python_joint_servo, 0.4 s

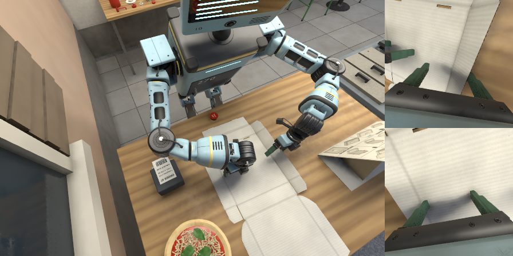R joints 106 22 -92 90 78 -83 69, 518 -76 15, 1 0 -100, 1 100 0, 99. L joints 103 40 -84 99 88 -71 57, 516 128 53, 1 -33 -94, 0 94 -33, 92. Torso joints 385. Base. Camera 690 -330 835, -49 16 -86, 37 93 -4
right.servo_j([1.849, 0.386, -1.610, 1.567, 1.360, -1.446, 1.209])
right.gripper.move(0.099)
left.servo_j([1.805, 0.699, -1.473, 1.734, 1.534, -1.242, 0.999])
left.gripper.move(0.092)
torso.move(0.385)
base.move(0.000, 0.000, 0.000)

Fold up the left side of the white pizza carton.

right.servo_j([1.830, 0.385, -1.618, 1.556, 1.348, -1.420, 1.201])
right.gripper.move(0.100)
left.servo_j([1.820, 0.629, -1.470, 1.716, 1.534, -1.245, 1.049])
left.gripper.move(0.090)
